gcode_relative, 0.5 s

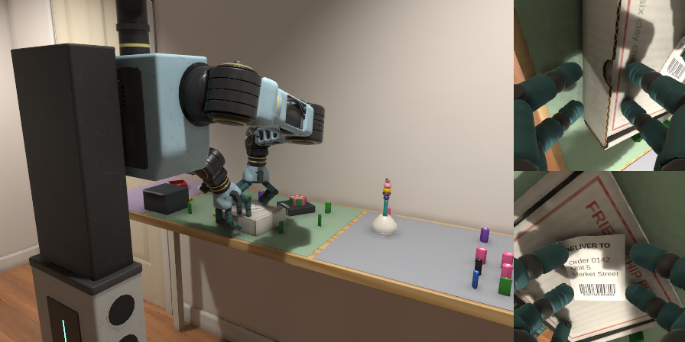R 493 14 855, -5 6 -100, 77 -63 -7, 41, tips 19 -29 113, 19 29 113, -19 29 113, -19 -29 113. L 381 -6 845, 52 -4 -85, 85 -6 52, 34, tips 19 28 131, 19 -22 130, -19 -22 130, -19 28 130. Base. Camera -495 -672 1245, 81 55 -22, 56 -83 -1

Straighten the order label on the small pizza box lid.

T1 G91 G1 X0.7 Y0.4 Z0.0 A-0.1 B0.1 C1.0 S41.9
T1 M100 (thumb) 0.0 -0.9 1.2
T2 G91 G1 X0.0 Y0.0 Z0.0 A0.0 B0.0 C0.0 S35.8
T2 M100 (thumb) 0.0 1.7 0.0
T2 M100 (index) 0.0 -2.9 0.8
T2 M100 (middle) 0.0 -2.9 0.8
T2 M100 (ring) 0.0 2.7 0.2
